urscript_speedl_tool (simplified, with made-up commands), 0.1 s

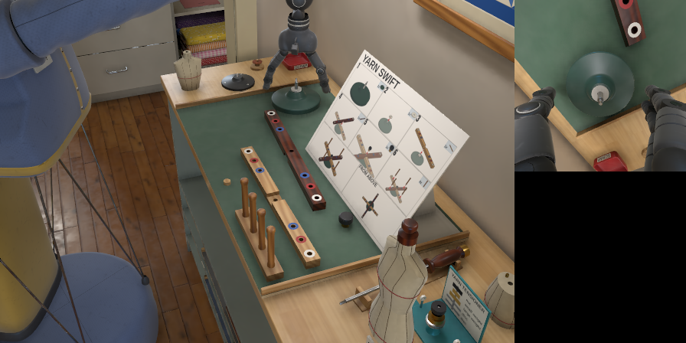R 101 788 1497, -1 100 0, -97 -1 24, 152, tips 0 -90 177, 15 88 179, -15 88 179. Camera 862, -1 60 80, 100 2 0

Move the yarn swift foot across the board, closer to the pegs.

speedl(in_tool([0.003, 0.001, 0.011, 0.00, 0.00, 0.00]), a=5)
rq_move(0)
set_thumb([0.000, 0.000, 0.000])
set_index([0.000, 0.000, 0.000])
set_middle([0.000, 0.010, -0.002])
